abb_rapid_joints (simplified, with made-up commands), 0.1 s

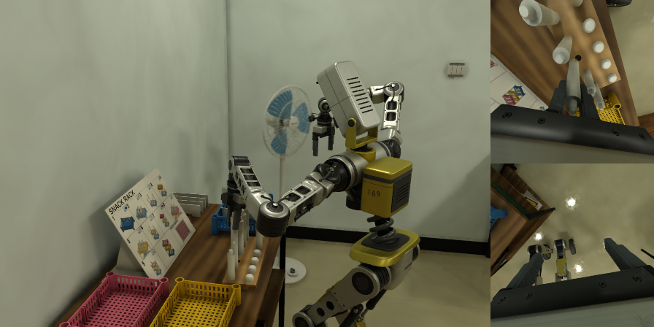R joints -21 133 29 113 -53 77 -143, 377 -278 245, 0 0 -100, 0 -100 0, 110. L joints 122 101 -108 131 -93 107 -73, 275 418 161, 2 14 -99, -98 22 1, 22. Torso joints 326. Base. Camera -749 1470 867, 64 -70 -32, -74 -67 -1
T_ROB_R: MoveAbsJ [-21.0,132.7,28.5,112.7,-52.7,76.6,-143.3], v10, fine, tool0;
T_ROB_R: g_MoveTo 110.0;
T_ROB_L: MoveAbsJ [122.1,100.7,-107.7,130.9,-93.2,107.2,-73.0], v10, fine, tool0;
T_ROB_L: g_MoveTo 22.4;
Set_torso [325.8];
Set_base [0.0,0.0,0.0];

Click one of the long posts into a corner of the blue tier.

T_ROB_R: MoveAbsJ [-21.0,132.6,28.5,112.7,-52.8,76.6,-143.3], v10, fine, tool0;
T_ROB_L: MoveAbsJ [122.4,90.7,-105.5,123.1,-89.0,107.5,-71.3], v400, fine, tool0;
T_ROB_L: g_MoveTo 0.0;
